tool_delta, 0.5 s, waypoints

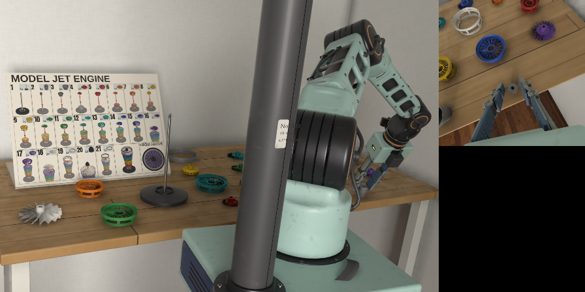R 460 498 1385, -15 87 48, 95 -1 32, 40. Base. Camera 1300, 3 30 95, 100 -10 0

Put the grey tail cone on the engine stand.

R500500500500500500460
